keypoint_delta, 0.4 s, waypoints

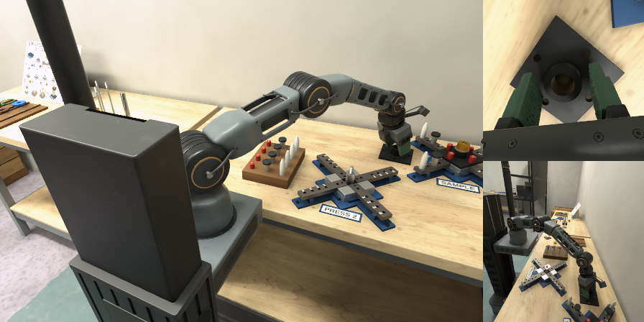R 503 568 939, 39 91 13, 32 0 -95, 54. Base. Camera 1465, -3 54 84, 100 5 0

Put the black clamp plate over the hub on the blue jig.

R500507500507499478493499522 B500500500
